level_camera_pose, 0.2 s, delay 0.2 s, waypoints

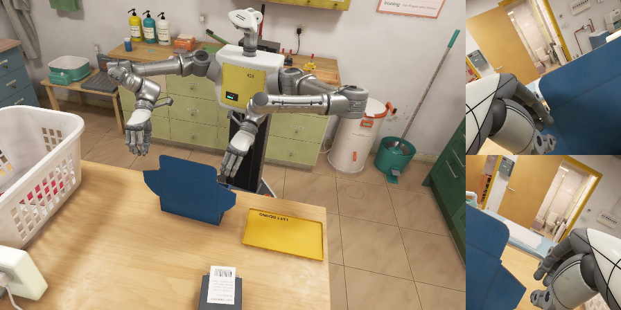R -273 674 840, 9 91 -40, -25 -37 -90, 14, tips 16 36 134, 25 65 135, 6 66 136, -11 66 131. L 23 688 773, -27 92 -27, 24 33 91, 13, tips 16 -36 135, 25 -65 135, 6 -65 135, -11 -66 131. Base. Camera 927, 4 63 78, 100 -7 0
R432669460509591460475463410014t500500500i500500500m500500500r500500500 L506672443473592473524533591013t500500500i500500500m500500500r500500500 B500500500

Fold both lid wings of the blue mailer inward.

R442669447509591460474464411013t500501499i500501500 L505669430471591470522537590013t500501500i500501500m500499500
